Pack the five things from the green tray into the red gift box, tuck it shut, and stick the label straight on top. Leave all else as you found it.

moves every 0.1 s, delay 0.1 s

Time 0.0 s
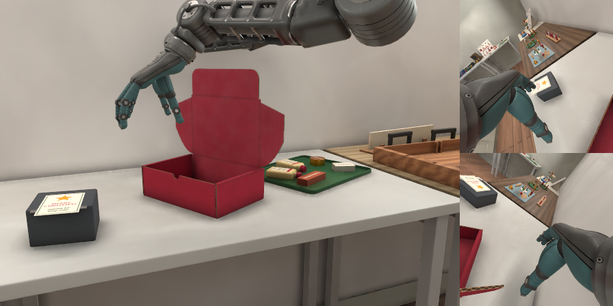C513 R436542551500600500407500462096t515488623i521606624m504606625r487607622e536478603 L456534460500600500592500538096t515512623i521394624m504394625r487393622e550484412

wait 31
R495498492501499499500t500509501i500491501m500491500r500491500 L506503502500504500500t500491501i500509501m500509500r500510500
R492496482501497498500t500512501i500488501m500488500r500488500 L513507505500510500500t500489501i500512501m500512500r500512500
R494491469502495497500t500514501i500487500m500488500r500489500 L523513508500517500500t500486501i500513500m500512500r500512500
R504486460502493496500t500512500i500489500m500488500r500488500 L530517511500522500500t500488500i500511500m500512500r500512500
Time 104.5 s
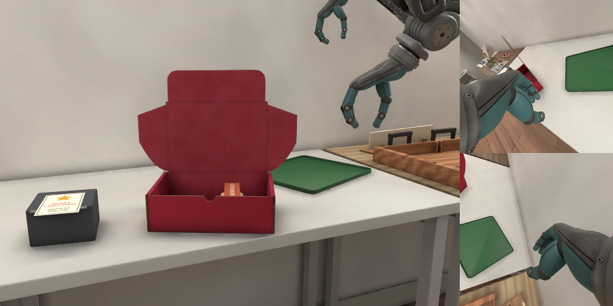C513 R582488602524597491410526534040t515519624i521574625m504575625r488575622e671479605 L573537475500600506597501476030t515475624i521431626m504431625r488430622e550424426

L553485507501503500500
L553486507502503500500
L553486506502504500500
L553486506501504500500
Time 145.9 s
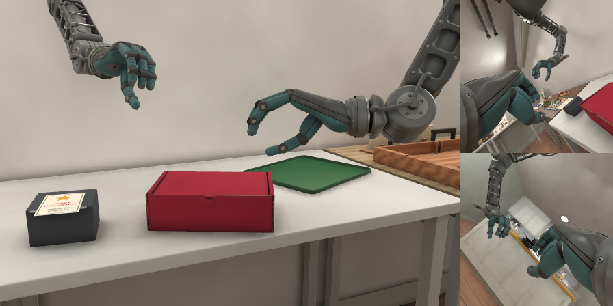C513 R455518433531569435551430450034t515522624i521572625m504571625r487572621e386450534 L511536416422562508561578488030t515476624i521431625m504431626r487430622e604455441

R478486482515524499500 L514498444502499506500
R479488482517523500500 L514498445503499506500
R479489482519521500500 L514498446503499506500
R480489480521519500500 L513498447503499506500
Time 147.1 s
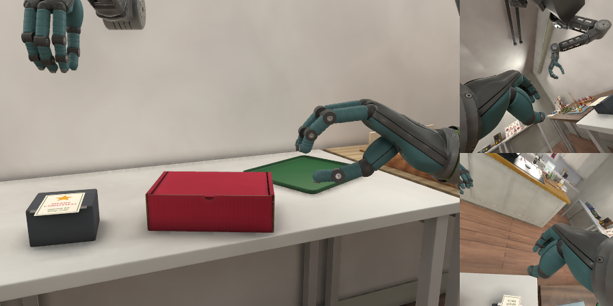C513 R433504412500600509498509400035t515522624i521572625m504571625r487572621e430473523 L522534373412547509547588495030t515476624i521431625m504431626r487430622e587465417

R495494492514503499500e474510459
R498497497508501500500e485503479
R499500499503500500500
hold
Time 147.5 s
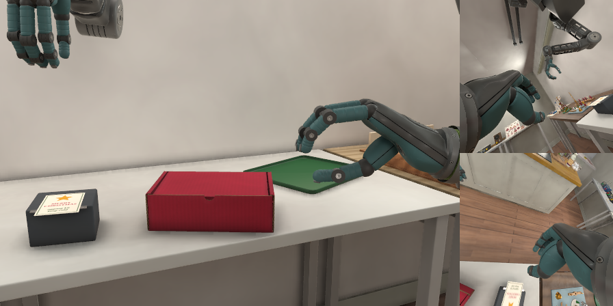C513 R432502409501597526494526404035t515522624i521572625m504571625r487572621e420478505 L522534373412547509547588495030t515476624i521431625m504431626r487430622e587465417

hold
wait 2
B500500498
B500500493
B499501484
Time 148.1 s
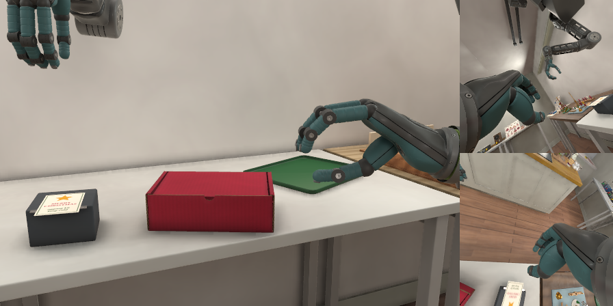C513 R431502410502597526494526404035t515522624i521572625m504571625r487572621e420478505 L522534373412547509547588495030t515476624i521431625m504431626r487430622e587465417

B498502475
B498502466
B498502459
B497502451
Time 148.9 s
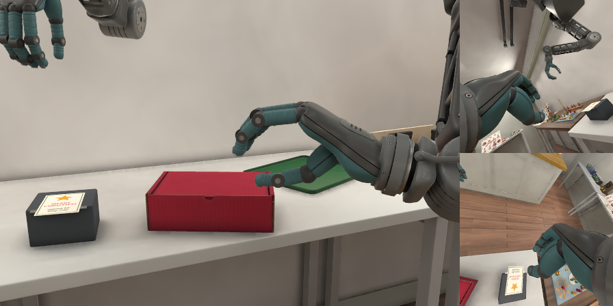C513 R421502425507597525474526407035t515522624i521572625m504571625r487572621e431478521 L502534370416547528545588485030t515476624i521431625m504431626r487430622e575465398

B494503422
B494503419
B494503416
B493503413
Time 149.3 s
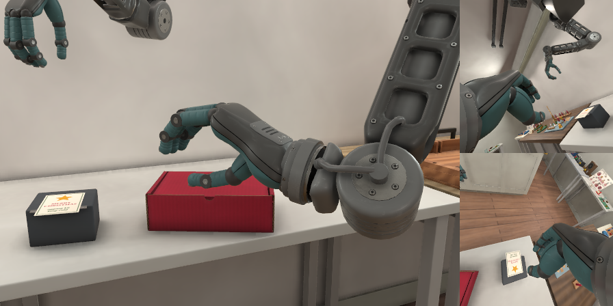C513 R415502443513597523454526415035t515522624i521572625m504571625r487572621e445478534 L481534371425547546540588476030t515476624i521431625m504431626r487430622e559465383

B492502412
R501500500 B492501412
B493501414
B493501415
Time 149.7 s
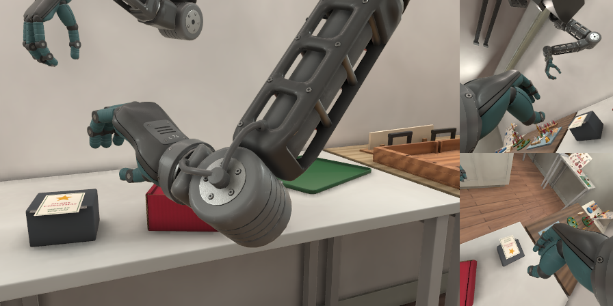C513 R413502465518597519434526429035t515522624i521572625m504571625r487572621e464478546 L459534379439547563533588466030t515476624i521431625m504431626r487430622e537465371

B493500418
B493500421
B494500425
B494499430
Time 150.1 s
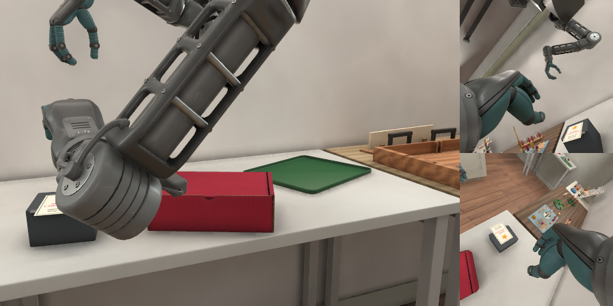C513 R415502487522597514419526447035t515522624i521572625m504571625r487572621e485478553 L440534393455547576524588460030t515476624i521431625m504431626r487430622e514465366

B495499436
B496499442
B496499449
B497499457
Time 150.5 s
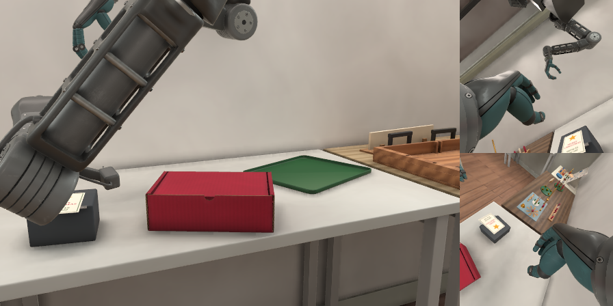C513 R421502503524597510411526463035t515522624i521572625m504571625r487572621e501478556 L427534406470547583516588456030t515476624i521431625m504431626r487430622e495465367

B498499465
B498499473
B499499482
B499500491
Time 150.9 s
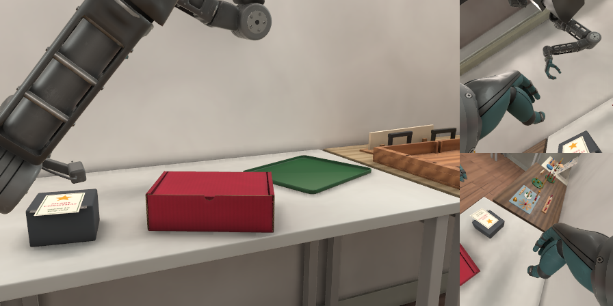C513 R425502513525597507407526473035t515522624i521572625m504571625r487572621e511478556 L421534415479547586511588454030t515476624i521431625m504431626r487430622e484465368

hold
hold
hold
hold
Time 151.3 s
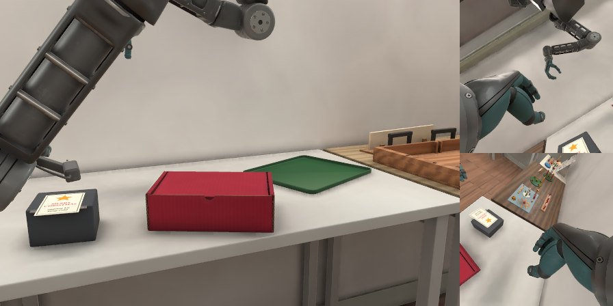C513 R426502514525597507407526474035t515522624i521572625m504571625r487572621e512478556 L420534416481547586510588454030t515476624i521431625m504431626r487430622e483465369

hold
R500501500 L500501500
R500504500e500504500 L500504500e500504500
R500511500e500511500 L500511500e500511500
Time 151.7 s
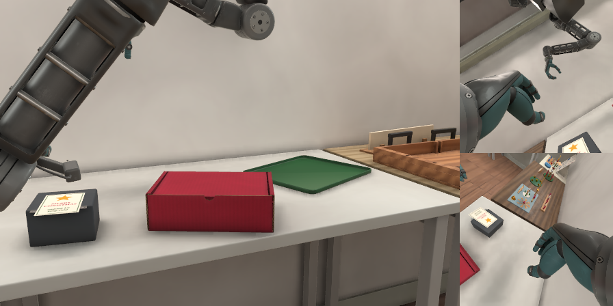C513 R426502514525597507407526474035t515522624i521572625m504571625r487572621e512478556 L420534416481547586510588454030t515476624i521431625m504431626r487430622e483465369

R500519500e500518500 L500519500e500519500
R500525500e501522500 L500525500e498523503
R500526500e502522501 L500526500e497525503
R500525500e502522501 L500525500e497524503
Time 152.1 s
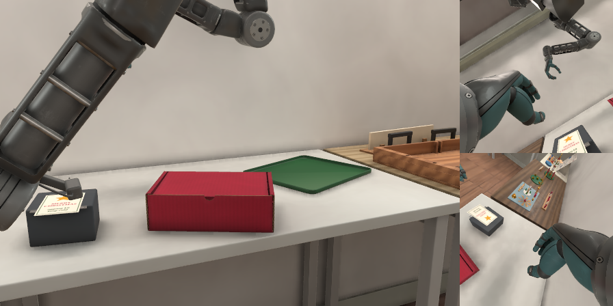C513 R426509514525597507407526474035t515522624i521572625m504571625r487572621e513484556 L420541416481547586511588454030t515476624i521431625m504431626r487430622e482471370

R500523500e501522500 L500523500e499522501
R500521500e500522500 L500521501e500521499
R500520500e500522500 L500520500e501521499
R500521500e500521500 L500521500e501521500
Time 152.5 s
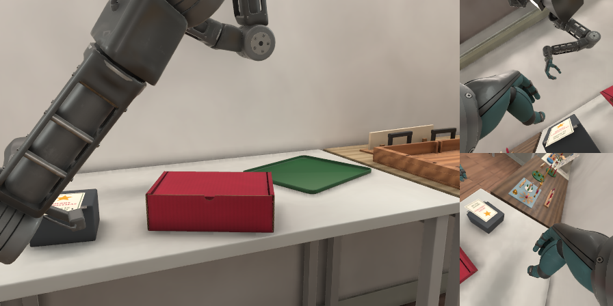C513 R426519514525597507407526474035t515522624i521572625m504571625r487572621e513493556 L420551416481547586510588454030t515476624i521431625m504431626r487430622e481481370

R500521500e500521500 L500521500e500521500
R500521500e500521500 L500521500e500521500
R500520500e500521500 L499520500e500521499
R500517500e499522500 L500517500e503519496
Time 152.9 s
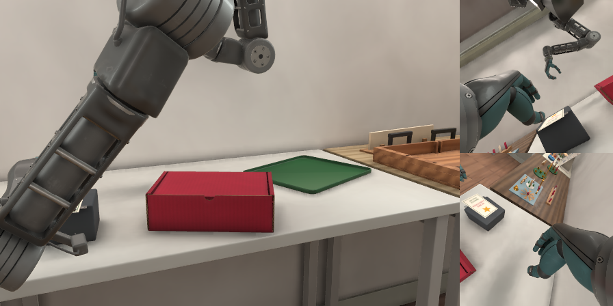C513 R426528514525597507407526474035t515522624i521572625m504571625r487572621e513502556 L420560416481547586510588454030t515476624i521431625m504431626r487430622e481490370

R500511500e497518499 L500511500e505514494
hold
hold
hold
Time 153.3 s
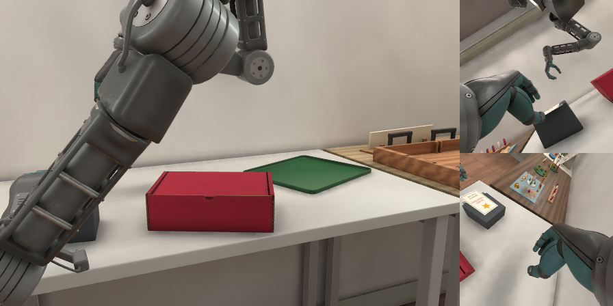C513 R426533514525597507407526474035t515522624i521572625m504571625r487572621e512509556 L420564416481547586510588454030t515476624i521431625m504431626r487430622e483495369

hold
hold
Re498499505
R500500500e494498515
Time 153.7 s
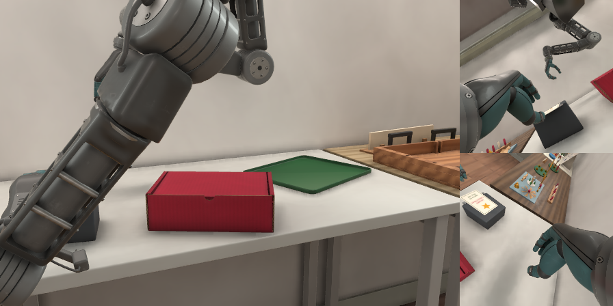C513 R426533514525597507407526474035t515522624i521572625m504571625r487572621e512509556 L420564416481547586510588454030t515476624i521431625m504431626r487430622e483495369

Re490496523
Re491496522
hold
hold
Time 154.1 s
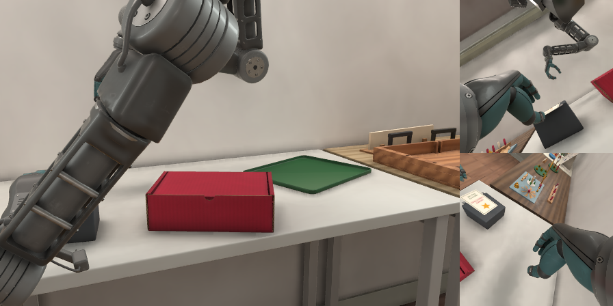C513 R426532514525597507407526474035t515522624i521572625m504571625r487572621e509508563 L420564416481547586510588454030t515476624i521431625m504431626r487430622e483495369

hold
R508502496500501501500
R517503492500503501500
R530506486500505502500
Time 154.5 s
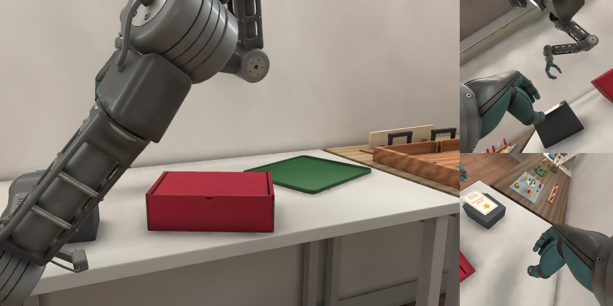C513 R428533513524597507406525475035t515522624i521572625m504571625r487572621e510507563 L420564416481547586510588454030t515476624i521431625m504431626r487430622e483495369

R539508482500506504500
R546509479500507504500
R549509478500508504500
R549509478500508504500
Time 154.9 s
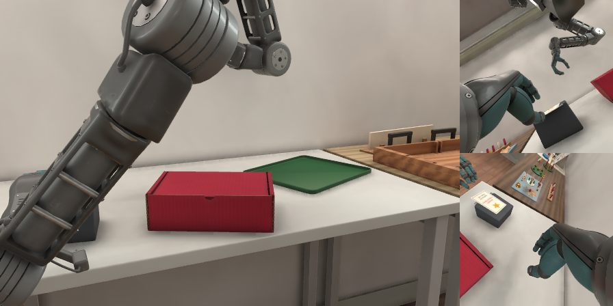C513 R444536506520598504403521484035t515522624i521572625m504571625r487572621e525504563 L420564416481547586510588454030t515476624i521431625m504431626r487430622e482495369

R549509478500508504500
R549509477500508504500
R549510477500508504500e536476498
R549510477500508505500e532476499
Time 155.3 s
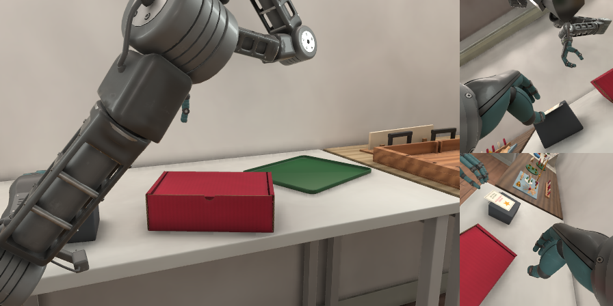C513 R464540496515599502401515495035t515522624i521572625m504571625r487572621e544495562 L420564416481547586510588454030t515476624i521431625m504431626r487430622e482495369

R548510478500508505500e529476497
R549509477500508504500e526477494
R549509477500508504500e522480493
R548509477500508504500e512488496
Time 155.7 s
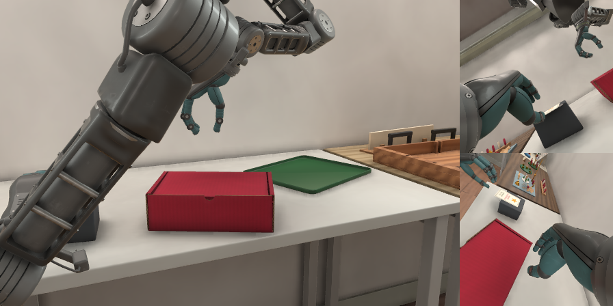C513 R484543487509600501401508507035t515522624i521572625m504571625r487572621e556485561 L420564416481547586510588454030t515476624i521431625m504431626r487430622e483495369

R548510478500508504500e505496497
R545509479500508504500e505496494
R542508480500507504500e503500491
R533506484499506503500e498504494
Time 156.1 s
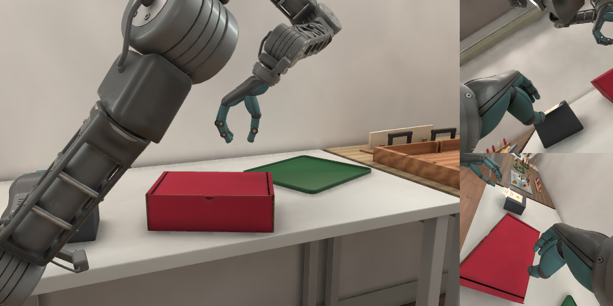C513 R504547478502600500402502518035t515522624i521572625m504571625r487572621e560482559 L420564416481547586510588454030t515476624i521431625m504431626r487430622e483495369

R521505490500504502500e497506496
R510502496500502500500
hold
hold
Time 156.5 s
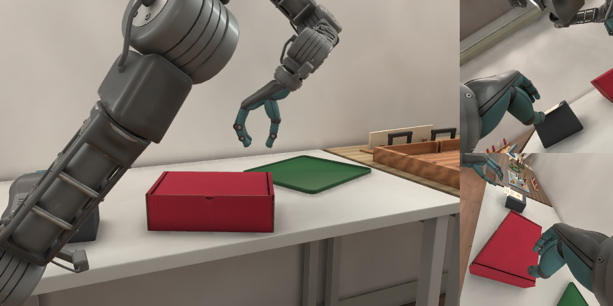C513 R512548475500600500403500523035t515522624i521572625m504571625r487572621e560483556 L420564416481547586510588454030t515476624i521431625m504431626r487430622e483495369

hold
hold
L498506504t500497500i500503500m500503499r500503500
L496513509500499500500t500496499i500501500m500502499
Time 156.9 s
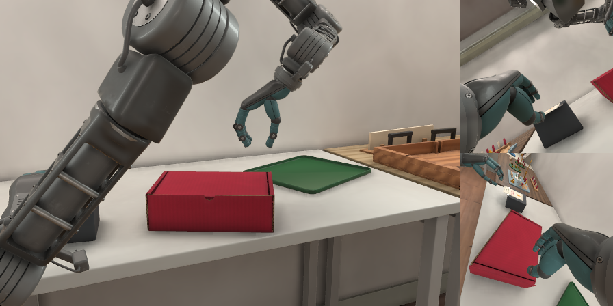C513 R511548475500600500403500523035t515522624i521572625m504571625r487572621e560483556 L420565416481547586510588454030t515476624i521431625m504431626r487430622e483495369

L493516516t500497500i500502500m500502500
L493514520500499500500t500498500m500501500
L493508522t500500501
L494503522t500498500i500502500m500501500
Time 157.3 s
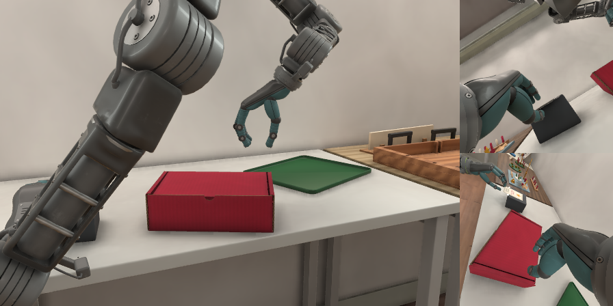C513 R511548475500600500403500523035t515522624i521572625m504571625r487572621e560483556 L418570423479547586511588454024t515472624i521433625m504433625r487433622e478499375

L495500518t500501500i500499500m500499500
L497500513t500495500i500504500m500504500r500506500
L499499506
L500497500i500504500m500505500r500506500
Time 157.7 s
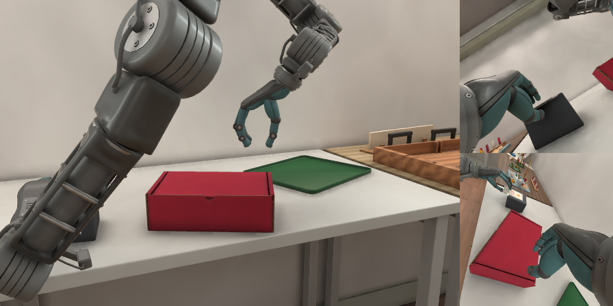C513 R511548475500600500403500523035t515522624i521572625m504571625r487572621e560483556 L416571430479547586511588454020t515470624i521435625m504435625r487436622e478500378

L501496497t500496500i500504500m500505500r500506500
L501496497t500496500i500504500m500505500r500506500
L501497497t500496500i500504500m500505500r500506500
L500496497t500496500i500504500m500505500r500506500
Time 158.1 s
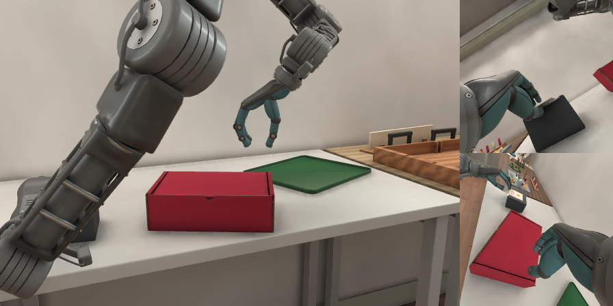C513 R511548475500600500403500523035t515522624i521572625m504571625r487572621e560483556 L416569429479547586511588454009t516465624i521440625m504441625r487444622e479500376

L500496497t499496500i500504500m500505500
L501496498t499496500i500505500m500505500
L501498499t500495500i500505500m500504500
Lt500499500i500505500r500501499
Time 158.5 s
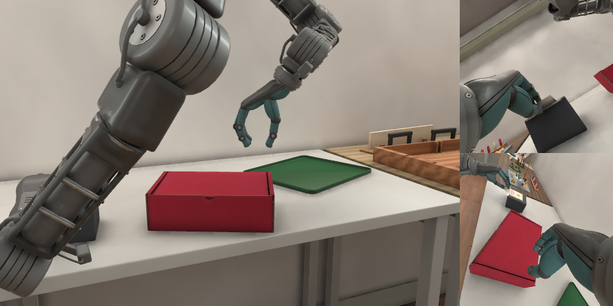C513 R511548475500600500403500523035t515522624i521572625m504571625r487572621e560483556 L416568428479547586511588454000t515461625i521446625m504447625r487448622e480499375

Lt501495498i500501499m500501499r500502499
Lt501490496i500502498m500502498
Lt501487495i499503498m500502498
Lm500503498r501502499
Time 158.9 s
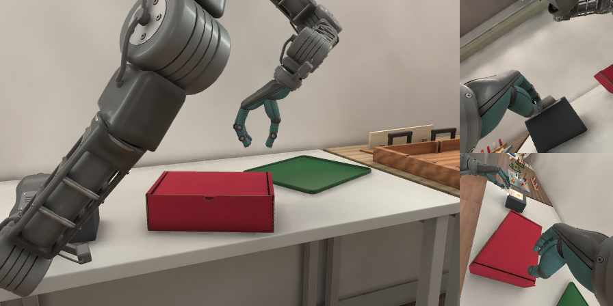C513 R511548475500600500403500523035t515522624i521572625m504571625r487572621e560483556 L416568428479547586511588454000t515460624i521447625m504447625r487449622e480499374

L500499499i499505498
L501497496t501490497m501504498
L501494493i500505498
L501489492
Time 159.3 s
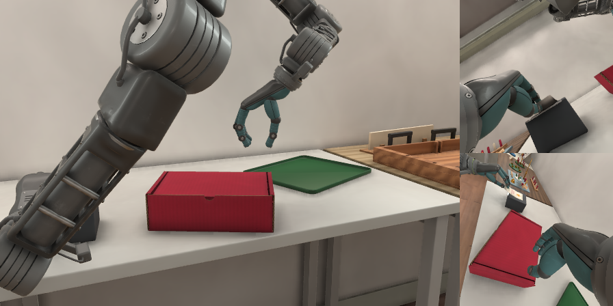C513 R511548475500600500403500523035t515522624i521572625m504571625r487572621e560483556 L416567427479547586511588454000t515458624i520447625m504447625r488450621e481499374

L501485496
L501481499
L501478500
L500472499
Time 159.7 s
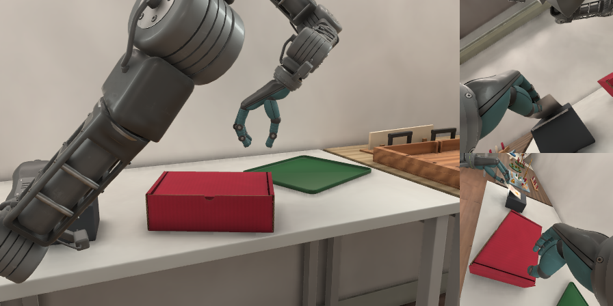C513 R511548475500600500403500523035t515522624i521572625m504571625r487572621e560483556 L417560426479547586511588454000t515458624i521447625m505447625r488450621e484496369

L500468499
L500470499
L500477499
L500487500
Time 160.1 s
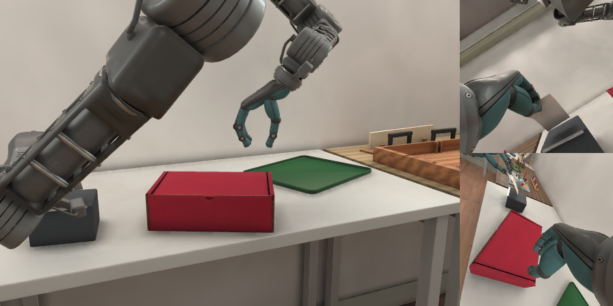C513 R511548475500600500403500523035t515522624i521572625m504571625r487572621e560483556 L417548425480547586511588454000t515458624i521447625m505447625r488450621e489489361

L500495500
hold
hold
L507500504
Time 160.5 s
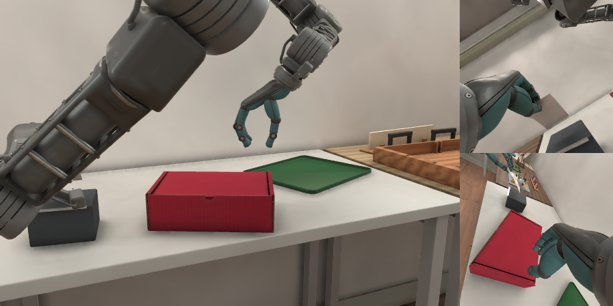C513 R511548475500600500403500523035t515522624i521572625m504571625r487572621e560483556 L417546425480547586511588454000t515458624i521447625m505447625r488450621e490487359

L516500510501502500500
L529500517501504501500
L537500522501505501500
L543500525501505501500
